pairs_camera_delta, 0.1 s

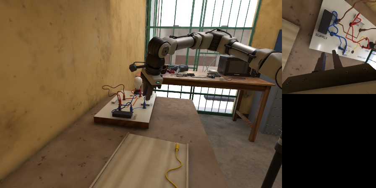R 25 7 688, -18 80 57, -38 -59 71, 22. Base. Camera 360, 3 -95 -31

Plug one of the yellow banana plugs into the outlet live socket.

position x=+17 y=+13 z=-39 rotation rx=+4.1 ry=-2.9 rz=-8.4 | base forward=+0 left=+0 turn_left=+0.0
